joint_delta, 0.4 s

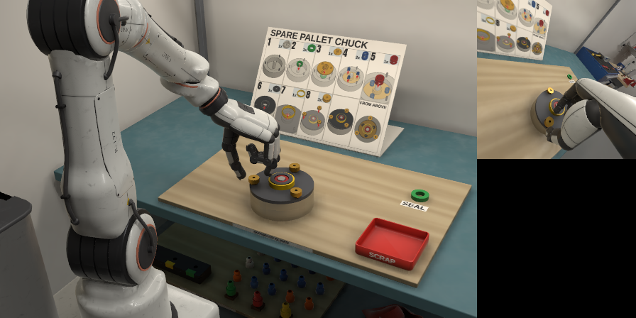R joints -16 -3 129 -63 57 84, 520 17 106, 1 0 -100, 62 -78 0, 22, tips 21 36 176, 22 98 178, 9 61 104, -14 58 93, -30 56 84. Torso joints 481. Base. Camera -450 -595 776, 72 49 -49, 53 -85 -6

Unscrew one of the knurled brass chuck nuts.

R484674292519885694499t500500500i500500500m499501501r500500500l500501499 B500500500
